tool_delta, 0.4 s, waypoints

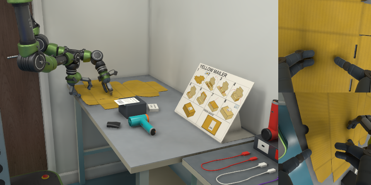R -318 598 1816, 53 82 21, 77 -57 30, 53, tips 0 -39 131, 12 31 131, -12 31 130. L -178 624 1876, 23 96 15, 38 5 -92, 45, tips 0 31 128, 12 -31 131, -12 -31 130. Base. Camera 1429, 0 31 95, 100 0 0

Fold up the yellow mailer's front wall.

R501530486498500500484t500515497i500500499m500500500 L495499508502499500505t500506504i500501500m500500500 B500500500
